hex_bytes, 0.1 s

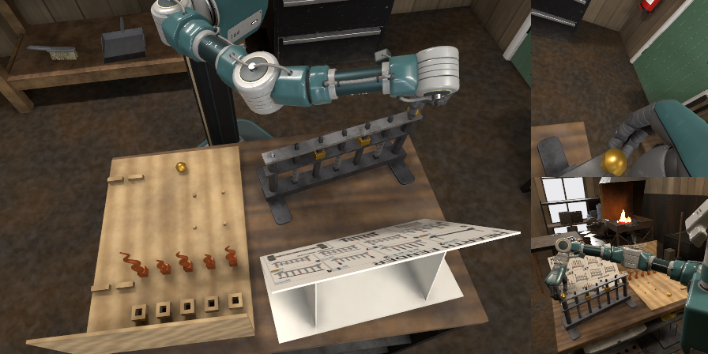R 322 626 565, -1 100 0, 57 1 82, 21, tips 15 29 124, 24 66 125, 6 64 126, -10 41 58, -21 40 53. Base. Camera 823, -3 85 53, 100 4 0

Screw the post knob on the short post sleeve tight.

8008008007FE802A0AEF08008008008008008008008008008018067EF7FB80B7F4800800800
